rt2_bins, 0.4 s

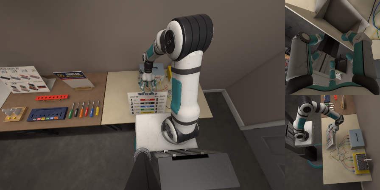R 411 113 1104, -45 3 -89, -33 -93 14, 87, tips 0 -51 147, 49 -16 147, 31 42 146, -30 42 146, -49 -16 147. Base. Camera 7 184 1792, 45 -3 -89, -7 -100 0

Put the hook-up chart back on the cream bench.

0 105 128 154 127 114 128 114 128 128 128 128 128 128 128 128 128 128 128 128 128 128 128 128 128 128
